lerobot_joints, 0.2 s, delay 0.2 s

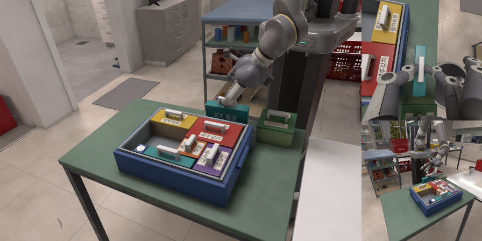R joints -17 30 6 125 141 -54 59, 489 8 869, 10 -54 -83, -93 -34 11, 8, tips 0 -18 175, 30 106 170, 0 13 176, -30 105 171. Torso joints 739. Camera 1091 445 1287, -55 -62 -56, -71 70 -9
{"j1.pos": -16.5, "j2.pos": 30.2, "j3.pos": 5.6, "j4.pos": 125.0, "j5.pos": 140.8, "j6.pos": -54.2, "j7.pos": 59.1, "grip.pos": 5, "thumb_x.pos": 0.0, "thumb_y.pos": -18.1, "thumb_z.pos": 174.5, "index_x.pos": 30.3, "index_y.pos": 105.9, "index_z.pos": 170.5, "middle_x.pos": 0.0, "middle_y.pos": 13.0, "middle_z.pos": 175.8, "ring_x.pos": -30.3, "ring_y.pos": 105.4, "ring_z.pos": 170.8, "t1.pos": 739.5}

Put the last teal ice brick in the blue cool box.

{"j1.pos": -11.2, "j2.pos": 19.1, "j3.pos": 8.3, "j4.pos": 124.7, "j5.pos": 143.7, "j6.pos": -57.1, "j7.pos": 41.9, "grip.pos": 0, "thumb_x.pos": 0.0, "thumb_y.pos": 0.3, "thumb_z.pos": 166.6, "index_x.pos": 30.3, "index_y.pos": 95.7, "index_z.pos": 175.3, "middle_x.pos": 0.0, "middle_y.pos": -11.4, "middle_z.pos": 163.5, "ring_x.pos": -30.3, "ring_y.pos": 96.1, "ring_z.pos": 175.6, "t1.pos": 739.6}
